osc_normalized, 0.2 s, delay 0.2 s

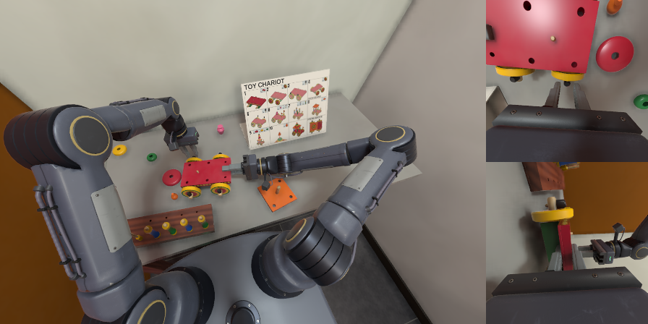R 414 -68 76, 25 96 -14, 3 13 99, 17. L 531 45 80, -6 -14 -99, 25 96 -15, 26. Base. Camera 43 -22 670, 54 -17 -82, -29 -96 0

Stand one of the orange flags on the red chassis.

[0.000, 0.000, 0.000, 0.000, 0.000, 0.000, 0.87, -0.154, 0.149, 0.134, 0.009, -0.021, -0.216, 0.59, 0.000, 0.000, 0.000]
